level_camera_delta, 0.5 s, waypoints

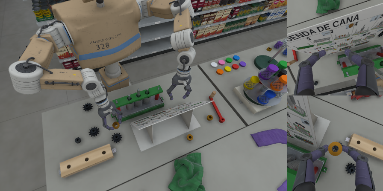R -123 773 309, 32 88 -35, -73 -1 -69, 32, tips 0 -24 146, 0 24 146. L 203 668 424, 4 97 -26, -99 0 -15, 51, tips 0 34 146, 0 -34 147. Base. Camera 944, 3 84 54, 100 -3 0

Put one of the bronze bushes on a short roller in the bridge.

R562445680499461500485t500511496i500484495 L501500501500500500501i500499500 B500500500
